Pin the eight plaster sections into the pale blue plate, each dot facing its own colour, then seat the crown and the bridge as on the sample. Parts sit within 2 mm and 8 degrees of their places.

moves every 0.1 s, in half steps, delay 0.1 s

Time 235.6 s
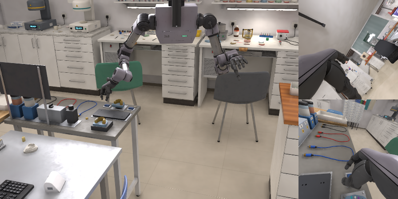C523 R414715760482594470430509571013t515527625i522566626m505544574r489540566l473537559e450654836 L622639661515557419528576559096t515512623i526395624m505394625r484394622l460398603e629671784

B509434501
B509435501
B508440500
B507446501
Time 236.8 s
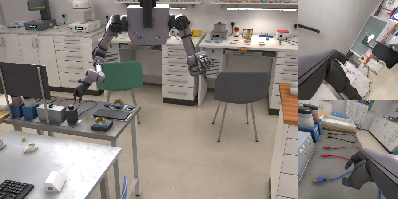C523 R370715755483594470430509571013t515527625i522566626m505544574r489540566l473537559e402654832 L578639658515557419528576559096t515512623i526395624m505394625r484394622l460398603e582671780

hold
R500492498502492498500
R500484498506482499500i500501500
R499480496510474497500
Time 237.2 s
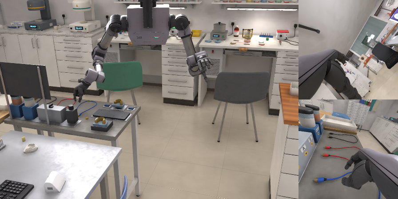C523 R370714755484594470429509570013t515527625i522566626m505544574r489540566l473537559e401653832 L578639658515557419528576559096t515512623i526395624m505394625r484394622l460398603e582671780

R501482492515470494500
R499482490517466492500
R501484490517466492500
R501484490517466494500
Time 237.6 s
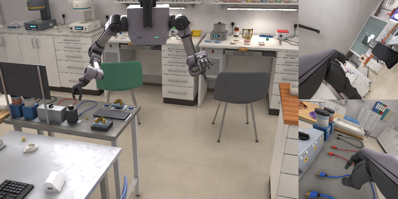C523 R370710754492597477416506554014t515527625i522567626m505544574r489540566l473537559e395648832 L578639658515557419528576559096t515512623i526395624m505394625r484394622l460398603e582671780

R503486488517466494500
R504486486517464494500
R504488486517464492500
R504488484517464492500
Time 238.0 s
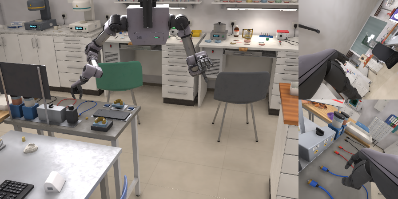C523 R371707752501599488406505533014t515527625i522567626m505544574r489540566l473537559e389644831 L578639658515557419528576559096t515512623i526395624m505394625r484394622l460398603e582671780

R504490482517466492500
R506492481517466492500
R506496481517466490500
R506496481515466490500
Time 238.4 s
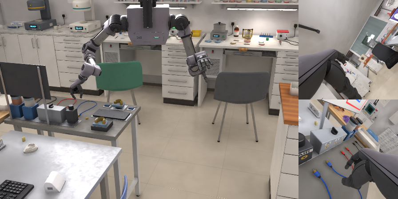C523 R373705750508600502401508509014t515527625i522567626m505544574r489540566l473537559e385641828 L578639658515557419528576559096t515512623i526395624m505394625r484394622l460398603e582671780

R506496481515466490500
R508498481516466488500
R509500479516466488500
R507500479514466488500
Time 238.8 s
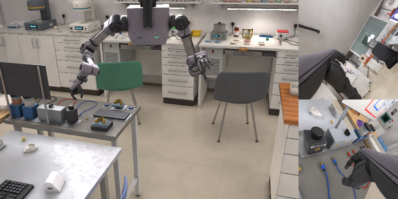C523 R375705746514597518403517483014t515527625i522567626m505544574r489540566l473537559e382641824 L578639658515557419528576559096t515512623i526395624m505394625r484394622l460398603e582671780

R509500479514464488500
R509500479514464488500
R511500479512466487500
R508502481510466485500
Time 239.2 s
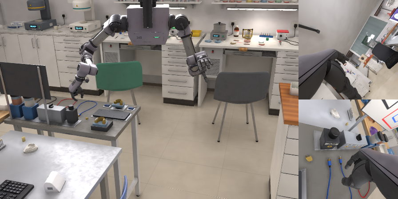C523 R376705742516594531412528462014t515527625i522567626m505544574r489540566l473537559e382642819 L578639658515557419528576559096t515512623i526395624m505394625r484394622l460398603e582671780

R508500481510464485500
R509500479510464487500
R511502479510464487500
R510502481508466487500
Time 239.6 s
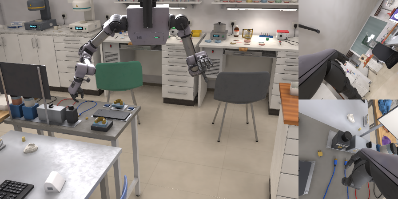C523 R378704739516590541425538446014t515527625i522567626m505544574r489540566l473537559e381644815 L578639658515557419528576559096t515512623i526395624m505394625r484394622l460398603e582671780

R510500481506464487500
R510500481506464487500
R510502481506464487500
R510502481504464486500
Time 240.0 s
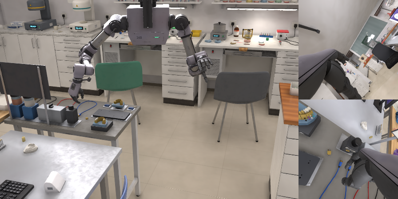C523 R380705735512586550448548430014t515527625i522567626m505544574r489540566l473537559e382646811 L578639658515557419528576559096t515512623i526395624m505394625r484394622l460398603e582671780

R510500481502462486500
R510500483502462486500
R510500483502462486500
R512502483500464486500
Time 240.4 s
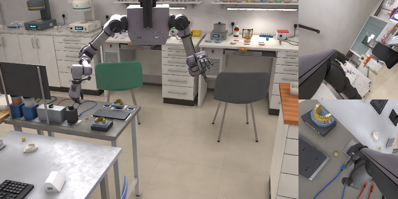C523 R382705731506584554473554420014t515527625i522567626m505544574r489540566l473537559e382647807 L578639658515557419528576559096t515512623i526395624m505394625r484394622l460398603e582671780

R510500483500464488500
R510500483498464488500
R512500483498462488500
R510500485496462487500
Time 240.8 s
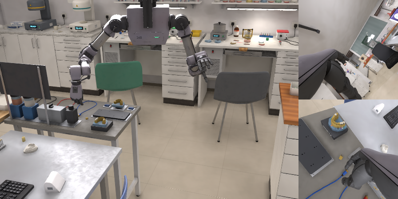C523 R384705728500584554497554416014t515527625i522567626m505544574r489540566l473537559e383649804 L578639658515557419528576559096t515512623i526395624m505394625r484394622l460398603e582671780

R512502485496464487500
R510502485495464489500
R512504485493464489500
R512506485494464487500
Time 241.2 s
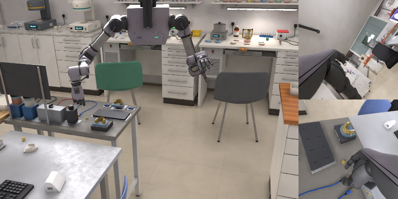C523 R386705725492586550527551418014t515527625i522567626m505544574r489540566l473537559e384650801 L578639658515557419528576559096t515512623i526395624m505394625r484394622l460398603e582671780

R510508487494464487500
R510510487492464487500
R509512491492464487500
R507514491492464487500
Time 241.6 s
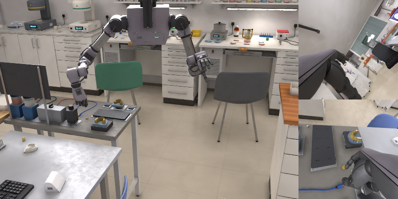C523 R388707722488589543551543426014t515527625i522567626m505544574r489540566l473537559e385651798 L578639658515557419528576559096t515512623i526395624m505394625r484394622l460398603e582671780

R507516491490464487500
R507518493490464487500
R504520497490464487500
R504520497488466486500
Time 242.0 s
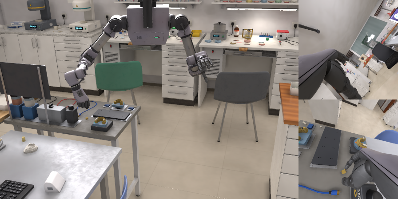C523 R389711720486593533573532440014t515527625i522567626m505544574r489540566l473537559e386652796 L578639658515557419528576559096t515512623i526395624m505394625r484394622l460398603e582671780

R504520497485466488500
R502522498485466488500
R502524496486466486500
R502524496484468486500
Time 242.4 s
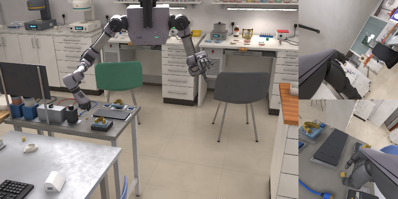C523 R390715719488597522586522454014t515527625i522567626m505544574r489540566l473537559e386653795 L578639658515557419528576559096t515512623i526395624m505394625r484394622l460398603e582671780

R504524497482470486500
R502526498480470485500
R502528498482474486500
R500528498485482488500
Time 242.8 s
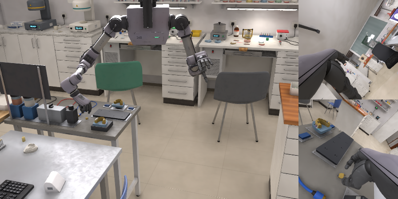C523 R391721718495600506597506475014t515527625i522567626m505544574r489540566l473537559e387653794 L578639658515557419528576559096t515512623i526395624m505394625r484394622l460398603e582671780

R502524500491490491500
R500514500495496495500
hold
R500500500500500500500
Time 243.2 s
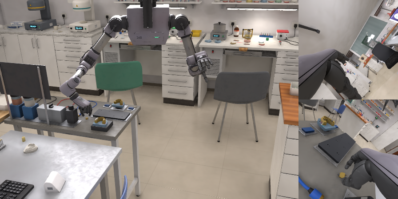C523 R391725717501600500598499482014t515527625i522567626m505544574r489540566l473537559e388654792 L578639658515557419528576559096t515512623i526395624m505394625r484394622l460398603e582671780

hold
R500502500
R498512498
R498520498
R502522500
R502518500
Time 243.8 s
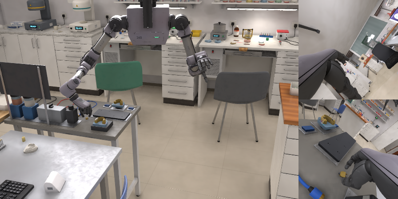C523 R391727717501600500598499482014t515527625i522567626m505544574r489540566l473537559e390655791 L578639658515557419528576559096t515512623i526395624m505394625r484394622l460398603e582671780

R500514500
R500510500
R500508500
hold
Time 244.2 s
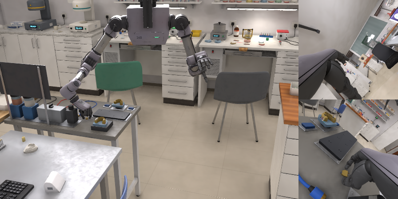C523 R391730717501600500598499482014t515527625i522567626m505544574r489540566l473537559e391657790 L578639658515557419528576559096t515512623i526395624m505394625r484394622l460398603e582671780

Rt500499500
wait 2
Rt500498500
R504504502500498498500t500502500i500498500
Rt500505500i500495500
hold
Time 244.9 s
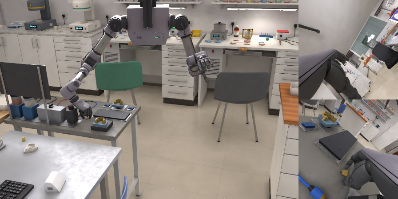C523 R391730717500600500598500482013t515527624i522566626m505544574r489540566l473537559e392657790 L578639658515557419528576559096t515512623i526395624m505394625r484394622l460398603e582671780

Rt500506500i500495500
Rt500507500i499495500
Rt500507499i499495500
Rt500509499i499494500
